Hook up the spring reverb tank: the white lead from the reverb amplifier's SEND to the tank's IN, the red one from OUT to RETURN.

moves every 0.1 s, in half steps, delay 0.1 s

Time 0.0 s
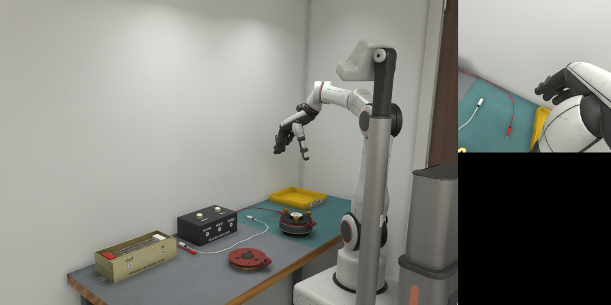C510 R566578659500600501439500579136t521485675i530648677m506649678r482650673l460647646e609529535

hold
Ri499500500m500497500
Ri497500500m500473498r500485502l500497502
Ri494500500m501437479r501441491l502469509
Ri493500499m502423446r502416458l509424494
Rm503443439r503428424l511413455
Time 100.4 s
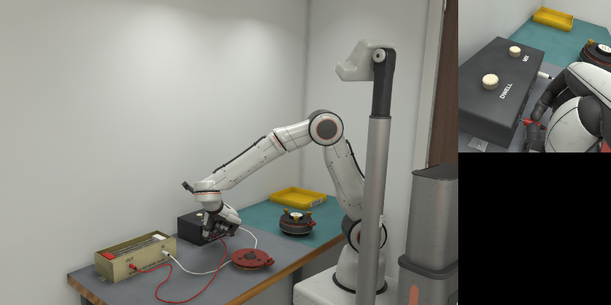C510 R485646598473592527570500571000t524551656i526577658m510564589r486562579l469560572e572536548

R494498506
R493500508
R492498509
R491498511
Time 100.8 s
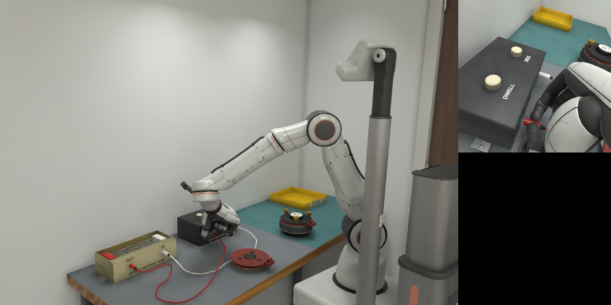C510 R484646599473593527571500571000t524551656i526577658m510564589r486562579l469560572e570537549

R488498514
R484498516
R488498514
R489498512
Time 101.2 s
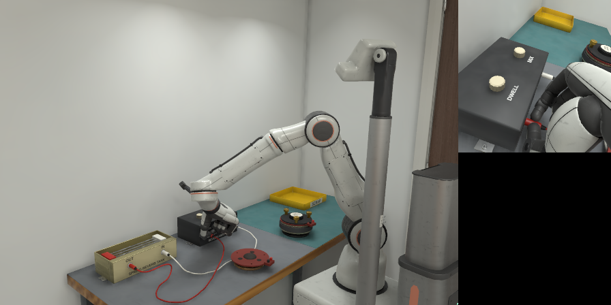C510 R483646600474593527571500571000t523552655i526577658m510564589r486562579l469560572e569537549

R488498514
hold
Rt507531481
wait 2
R493498508t506527484i506474481r499500499
R497498505500500500500t506523487i505477485m500501500l500500499
R502498501t505519490i504481488
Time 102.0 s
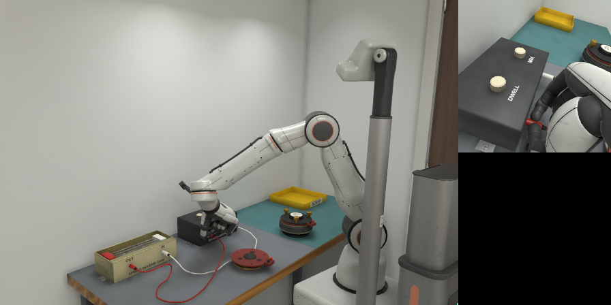C510 R483646600473592527571500571000t522552655i526577658m510564589r486562579l468560572e569537549

R505498498t504516492i503484490
Rt504514493i503486491l501500500
Rt503513493i501487492
R500498500t502513493i497488492l501500501
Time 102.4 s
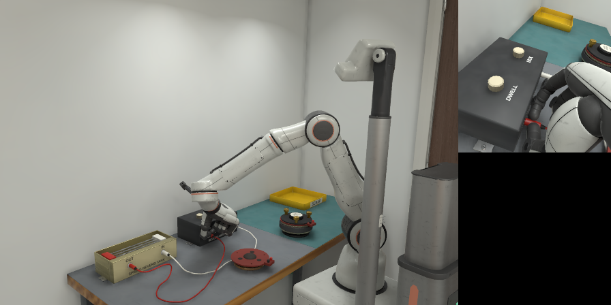C510 R484646600473592527571500571000t523552656i531577658m509565588r485562579l468560571e570537549

Rt503512494i499488493m500499500
Ri501489493
Rt503510495i502491495
Rt502509496i501492496
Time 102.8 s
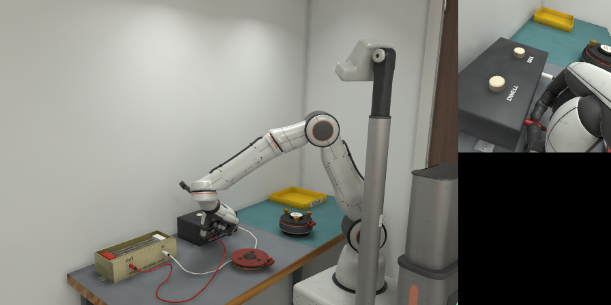C510 R483646600473593527571500571000t523551655i526577658m510564589r485562579l468560572e570537549

R505500498i502491495
Ri502492496
Rt502510495i502492495
Rt502511495i502491495
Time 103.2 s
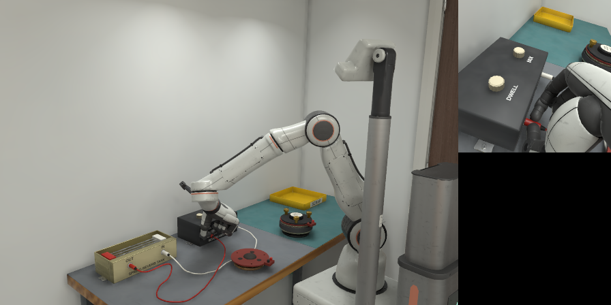C510 R484646600473593527571500571000t524551656i527577658m510564588r485562579l468560572e570537549

Rt501511494i501490494
Rt500506497i500495497
Rt499500500i499500500l500500501
Rt501499500i501501500l500500501
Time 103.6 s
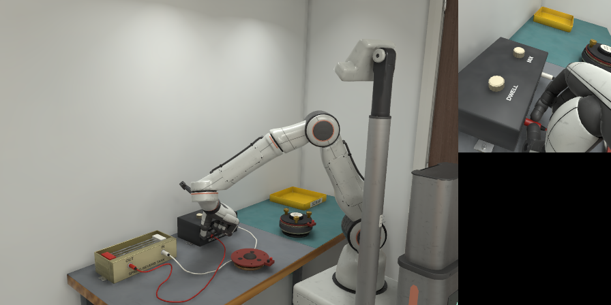C510 R484646600473593527571500571000t523551656i526577658m510564588r485562579l468560572e570537549

Rt500498500i500502500l501500500
Rt500497500i500503500l501500500
Rt500497500i500503500
Rt500493499i499510499m500499506r500498505l501497503
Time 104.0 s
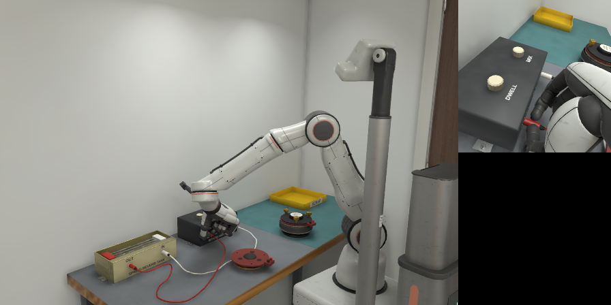C510 R484646600473593527571500571002t524548656i526580658m510564588r485562579l468560572e570537549

Rt501493499i499511499m500499508l501498503
Rt500497499m499501510r501497510l501498506
Ri499503500m499500509r500499506l501499504
Rm499499508r500501505l502497505
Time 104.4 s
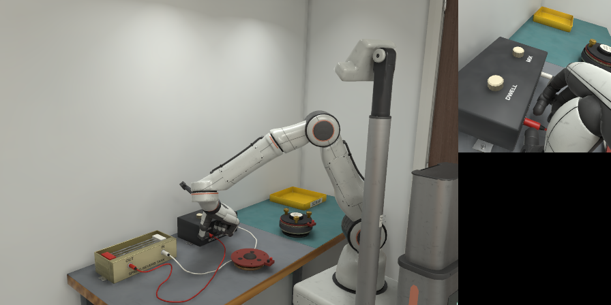C510 R484646600473593527571500571013t524543655i525590657m509563599r486558588l469557578e570537549

Rt500501500m500500503r500500503l502498505
Rm500500503r500500503
Rm500500502
Rr500499502l500500502
hold
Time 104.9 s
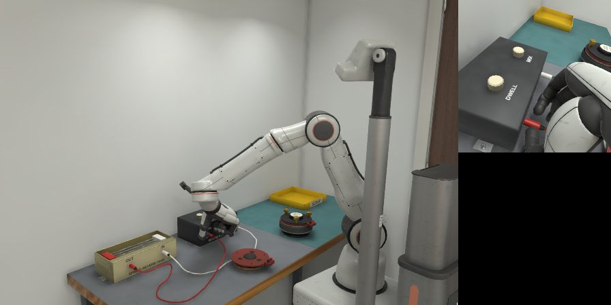C510 R484646600473593527571500571011t524543654i525590657m509562605r486558592l470555583e570537549

Rm500500501l500501502
Rr500499501
hold
R500498500
hold
R502498501
hold
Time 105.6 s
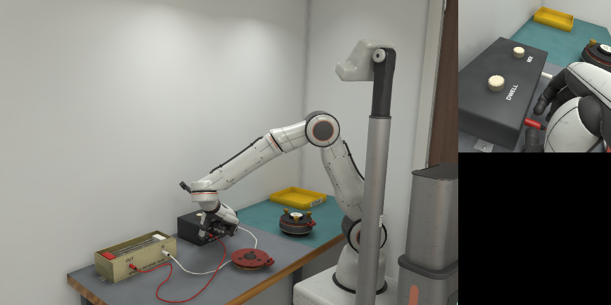C510 R484646600473593527571500571011t524543654i525590657m509562605r486557594l470556585e570537549

hold
R504486498
R506472497
R511454493
R517442487
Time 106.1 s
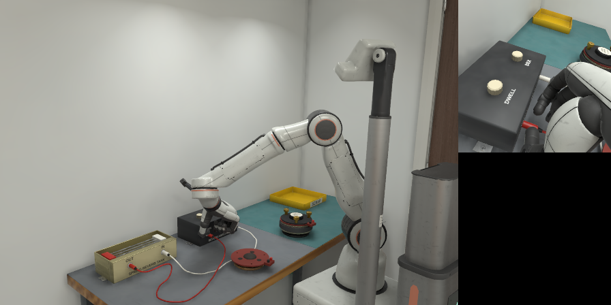C510 R484642600473593527571500571011t524543654i525590657m509562605r486557594l470556585e571536549

R527432476
R538426466
R547428458
R552434453
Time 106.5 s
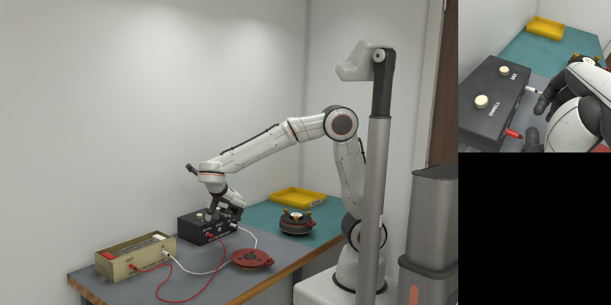C510 R492625592473592527570500571011t524543654i525590657m509562605r486557594l470556585e586531546

R554440453
R554444453
R549450459
R539460467
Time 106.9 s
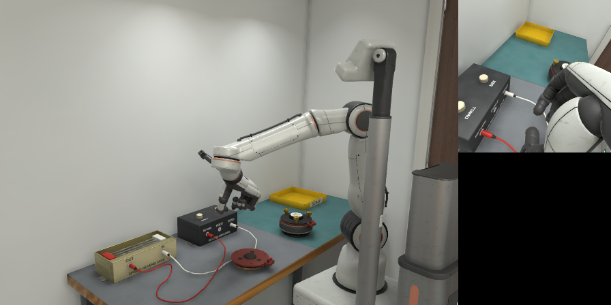C510 R503613582472592527570500571011t524543654i525590657m509562605r486557594l470556585e600529545

R530470476
R521480484
R511490493
hold
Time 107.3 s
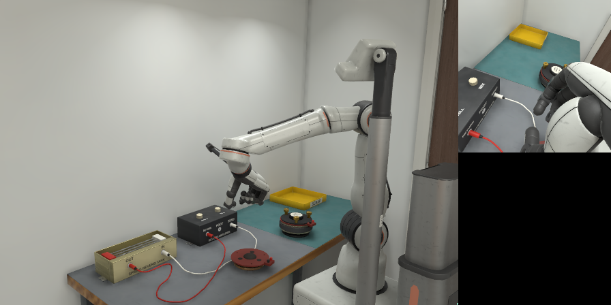C510 R508608578473592527571500571011t524543654i525590657m509562605r486557594l470556585e605529546

hold
hold
hold
hold
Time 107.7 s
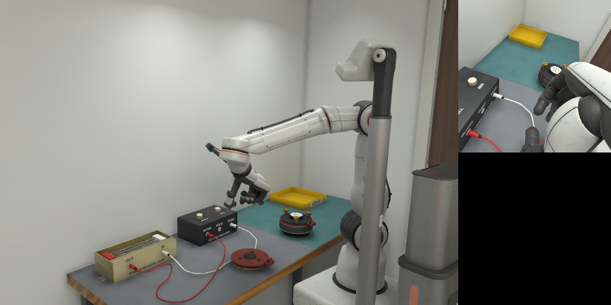C510 R508608578473593527571500571011t524543654i525590657m509562605r486557594l470556585e605529546

hold
hold
hold
hold
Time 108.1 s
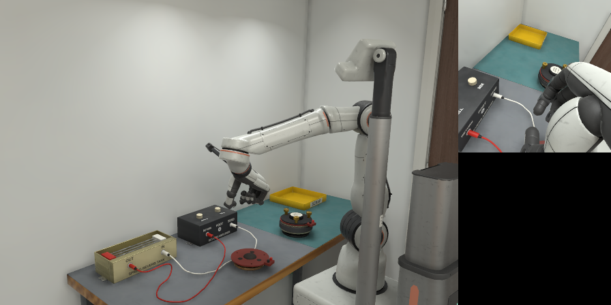C510 R508608578473593527571500571011t524543654i525590657m509562605r486557594l470556585e604529546

hold
hold
hold
hold
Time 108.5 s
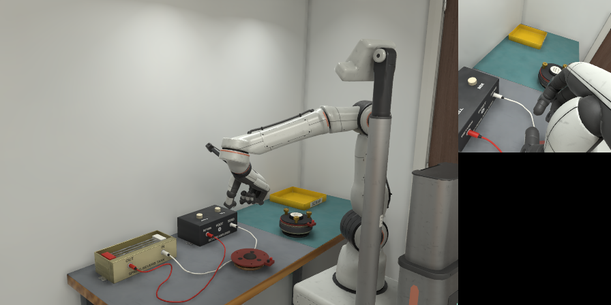C510 R508608578473593527571500571011t524543654i525590657m509562605r486557594l470556585e604529546

done
